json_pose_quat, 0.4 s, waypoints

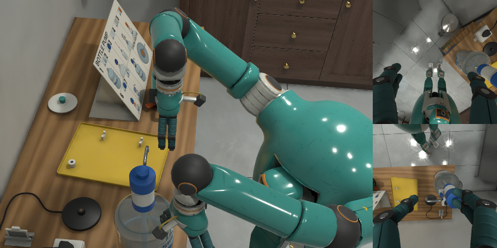R 359 -226 469, 0 1 -100, 66 75 1, 66, tips 0 -42 146, 12 42 147, -12 41 146. L 506 32 443, 0 0 -100, 0 -100 0, 126, tips 0 75 145, 12 -74 147, -12 -74 147. Base. Camera 872 440 1364, -45 -53 -72, -79 62 4
{"right": {"position": [0.359, -0.226, 0.469], "rotation": [0.000, -0.352, -0.936, -0.005], "gripper": 0.066, "thumb": [0.000, -0.042, 0.146], "index": [0.012, 0.042, 0.147], "middle": [-0.012, 0.041, 0.146]}, "left": {"position": [0.506, 0.032, 0.443], "rotation": [0.001, 1.000, 0.001, 0.001], "gripper": 0.126, "thumb": [0.000, 0.075, 0.145], "index": [0.012, -0.074, 0.147], "middle": [-0.012, -0.074, 0.147]}, "base": [0.000, 0.000, 0.000]}

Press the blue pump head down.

{"done": true}
